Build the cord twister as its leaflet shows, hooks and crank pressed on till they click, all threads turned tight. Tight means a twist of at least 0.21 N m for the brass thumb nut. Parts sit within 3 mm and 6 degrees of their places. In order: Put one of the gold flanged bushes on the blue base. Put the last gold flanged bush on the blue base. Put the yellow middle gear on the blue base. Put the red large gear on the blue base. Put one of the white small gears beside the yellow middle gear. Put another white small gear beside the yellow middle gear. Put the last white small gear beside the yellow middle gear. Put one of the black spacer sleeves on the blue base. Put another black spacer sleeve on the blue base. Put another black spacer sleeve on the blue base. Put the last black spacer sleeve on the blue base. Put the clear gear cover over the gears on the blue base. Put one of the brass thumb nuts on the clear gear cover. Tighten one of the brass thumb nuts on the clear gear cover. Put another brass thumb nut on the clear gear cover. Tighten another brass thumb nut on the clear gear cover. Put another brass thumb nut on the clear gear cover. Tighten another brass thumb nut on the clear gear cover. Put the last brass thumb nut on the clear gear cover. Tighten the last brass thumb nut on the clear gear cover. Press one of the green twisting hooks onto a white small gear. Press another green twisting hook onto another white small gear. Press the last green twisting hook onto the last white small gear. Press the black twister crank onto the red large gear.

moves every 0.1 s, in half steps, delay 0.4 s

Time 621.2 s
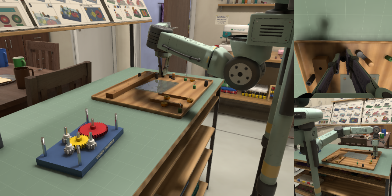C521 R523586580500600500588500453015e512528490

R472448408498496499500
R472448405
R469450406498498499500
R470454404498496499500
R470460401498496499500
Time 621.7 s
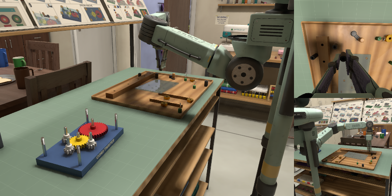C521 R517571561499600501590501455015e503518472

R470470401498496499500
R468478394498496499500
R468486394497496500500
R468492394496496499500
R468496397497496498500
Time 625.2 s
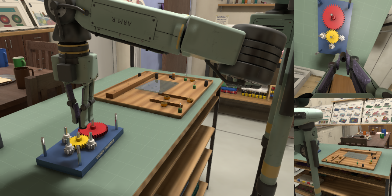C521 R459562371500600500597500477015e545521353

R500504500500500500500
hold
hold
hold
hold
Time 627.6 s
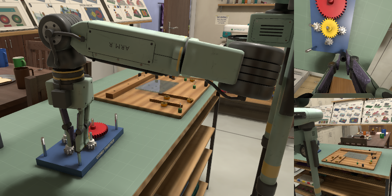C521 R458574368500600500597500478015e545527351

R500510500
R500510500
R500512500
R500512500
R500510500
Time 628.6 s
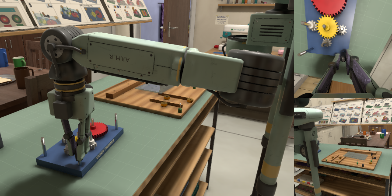C521 R458580368500600500597500478015e546530350

R500510500
R500508500
R500506500
hold
hold
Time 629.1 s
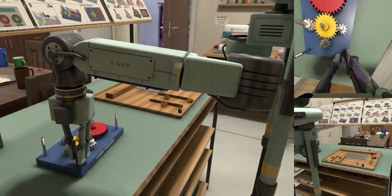C521 R458583368500600500597500478015e546532350

R500500500500500500510
hold
hold
hold
R500486500
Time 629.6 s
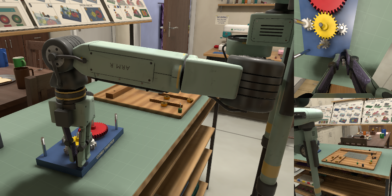C521 R458584368500600500597500478016e546532350

R500460500
R501444511500498500509
R507444530500496500500
R516456558500492500500
R523474585500488500500
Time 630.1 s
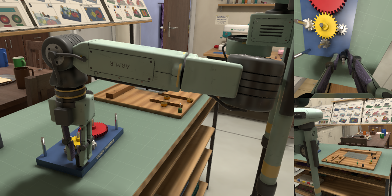C521 R458578368500600500598500478026e546530350

R528486605501486498500
R529490610501486498500
R528492608500486500500
R530492609500486500500
R530494606501486498500
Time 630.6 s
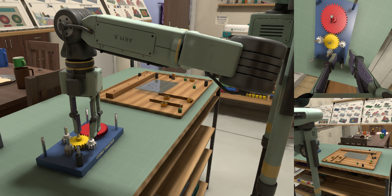C521 R462570385500600500599500486034e545524352

R529496610503486500500
R528498608503486500500
R529498610501486498500
R529498610501484498500e450488535
R530500612501484498500e442500539
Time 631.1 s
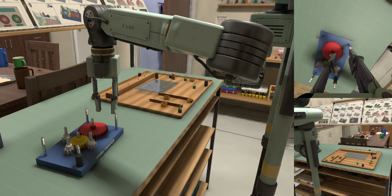C521 R470568414500600499600500499034e539518357

R528500608502486501500e444498543
R530500606502486501500e439504549
R530500606501486498500e435508556
R528500608501486498500e437500565
R528500608502486501500e444490570
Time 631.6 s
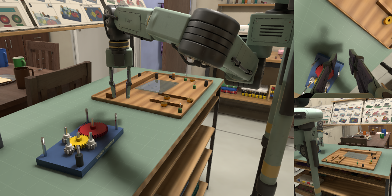C521 R478568444500600499599500513034e526514367

R530500609502486501500e439506576
R528500608501486498500e442508582
R528502608501486498500e453494587
R530500609502486501500e455500594
R530498609502486501500e454514599
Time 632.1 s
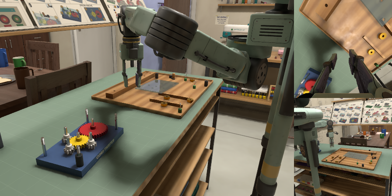C521 R487568476500600500596500527034e509514386

R529500610502484501500e464508603
R528500608502484501500
R530500609502486501500
R528500608502486501500
R528504608502486501500e487524609
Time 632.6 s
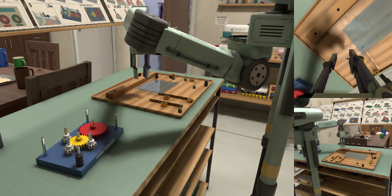C521 R494568502500600499592500539034e497515412

R529506610503486500500e493528611
R527510609501486498500e506518608
R528510608502486501500e517506606
R530512606502486501500
R528514608502486501500
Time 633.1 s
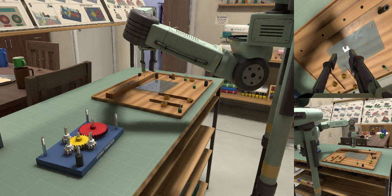C521 R502569531500600500586500551034e494517441

R526514604502486501500
R526514598502486501500
R519520583502488501500
R512528560503492502500
R508530536
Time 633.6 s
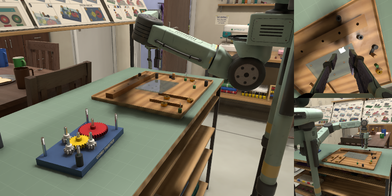C521 R510572559501600499578500562034e501519470

R502524514
R498516503
R497506500
hold
hold
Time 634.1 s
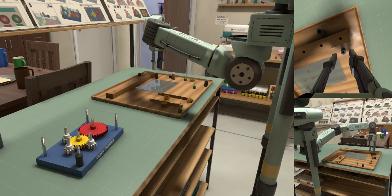C521 R514578574500600500574500567034e508524484

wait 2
R500516500498498499492
R500532500
R500536500501500498500
R501530498
R501522498500500500500
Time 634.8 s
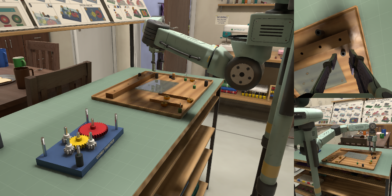C521 R513579574500600500574500567034e508524484

R500516500
R499508502
hold
R500500500
R500500500500500500482
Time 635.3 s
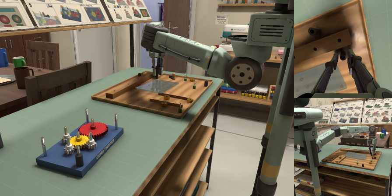C521 R514587574500600500574500567026e506528483

hold
hold
hold
hold
hold
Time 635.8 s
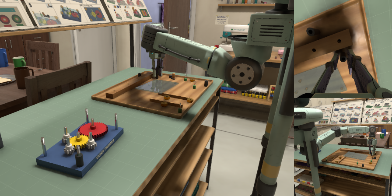C521 R513588574500600500574500567020e506528484

hold
hold
R495478486
R488458470
R474462439
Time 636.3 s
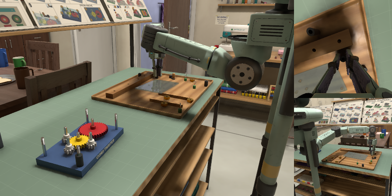C521 R513588574500600500574500567015e506528484

R464480412
R457488399
R456488396
R458488394
R456490393
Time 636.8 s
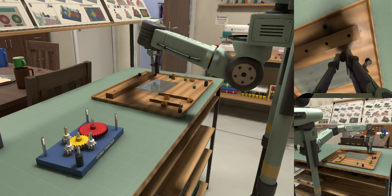C521 R508581562500600501574500567015e501523471

R458490394
R456490396
R456490396
R458490394e501504397
R458490394
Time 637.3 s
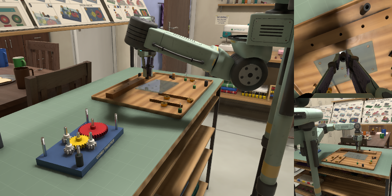C521 R497578534500600501574500567015e493520443

R456490396
R456490396
R456490396
R456488396
R456488396
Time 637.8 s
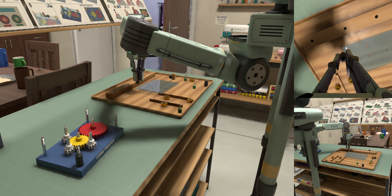C521 R485575506500600500574500567015e494520416

R460490398
R458490397
R456490396
R456490396
R458490397
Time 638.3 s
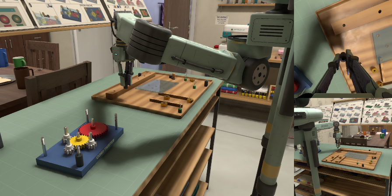C521 R474572478501600500574499567015e502521393

R456490396
R458490397
R456488396
R456488396
R458490397
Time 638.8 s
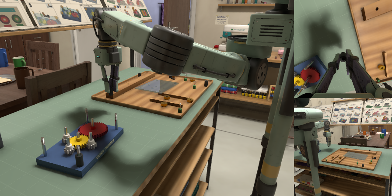C521 R463569450501600500574499567015e512523376

R458490397e527492478
R456490396e524480485
R457490399e519486489
R458488397
R458490397
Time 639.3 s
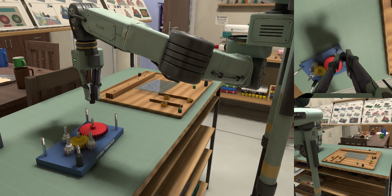C521 R451567422501600500574499567015e521524368

R458490400
R459490403
R462492408
R469502428
R476512449
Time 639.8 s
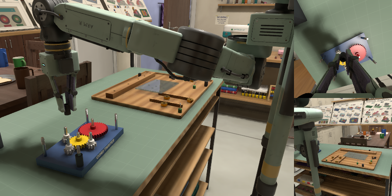C521 R440564395501600501574499567015e523522366

R487518475
R495518491
R498512499
hold
hold
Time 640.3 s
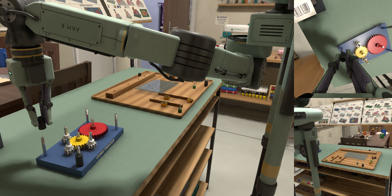C521 R433565377501600500574499567015e520524368

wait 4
R500502500
R502506501
R502510501
R500512500
R500512500
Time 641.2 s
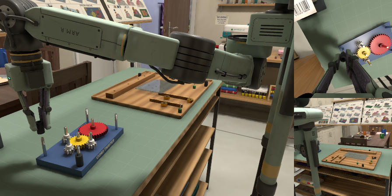C521 R433566377500600500574500567015e520525368

R500512500
R500510500500502500500
R500510500
R500510500
R500512500
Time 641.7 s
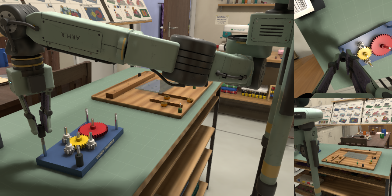C521 R433570377500600500574500567015e520526367

R500512500
R500512500
R500512500
R500512500
R500510500
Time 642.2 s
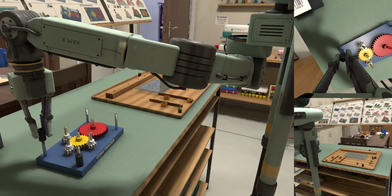C521 R433572377501600500574500567015e521528366

R500510500
R500510500
R500514500
R500520500
R500524500
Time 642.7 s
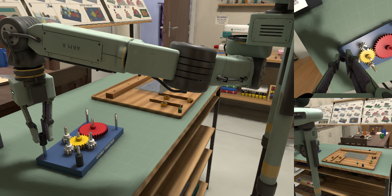C521 R433575377500600500574500567015e521529366

R500530500
R497504500500500500500
R498502499501500498500
hold
R502496501
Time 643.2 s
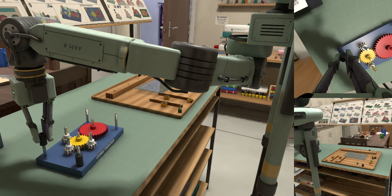C521 R433575377499600500575501567015e521529366

hold
hold
hold
hold
R500504500
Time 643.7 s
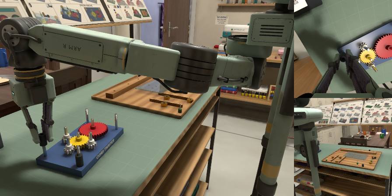C521 R433575377500600500575500567015e521529366

R499506502
R499508502
R500506500
R503506500501500498500
R501506498
R497506500
R499506502
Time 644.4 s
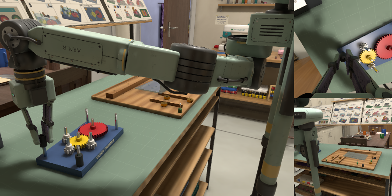C521 R433577377500600500575500567015e521530365

R503506502
R502506501
R500506500
hold
R500504503
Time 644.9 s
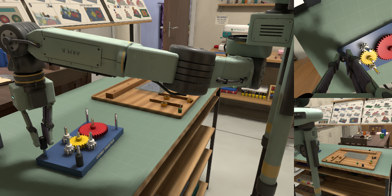C521 R433578377501600500574499567015e521530365

R500504503
R502506501
hold
hold
hold
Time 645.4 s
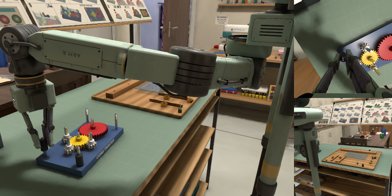C521 R433579377501600500574499567015e521531365

R499502502
R499506502
R502510501
R502510501
R502510501
R500512503
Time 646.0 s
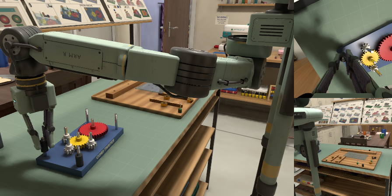C521 R433580377501600500574499567015e521531365

R500512503
R502510501
R502508501500500500500
hold
hold
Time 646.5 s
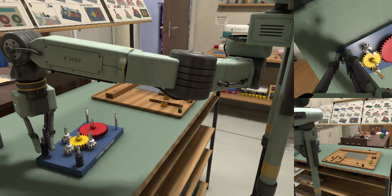C521 R433583377501600500574499567015e521533365

hold
R499502502500500500510
hold
hold
hold
R501490498
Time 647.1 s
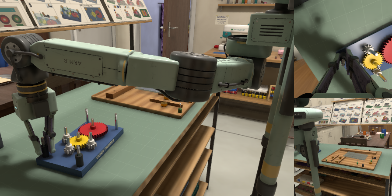C521 R433584377501600500574499567015e521533364

R501466498
R500442500
R500430503
R510434513500500500509
R532452534
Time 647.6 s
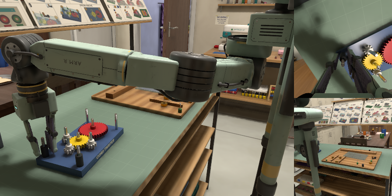C521 R433583377501600500574499567025e521532365

R553472556
R565490570
R570500579
R575504583
R577504584
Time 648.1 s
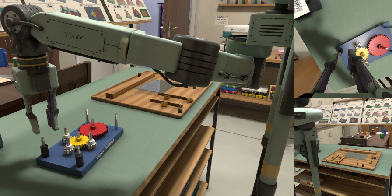C521 R437567383500600500574500567035e525524364

R577504584
R577504587
R575502586
R577502587
R575504583
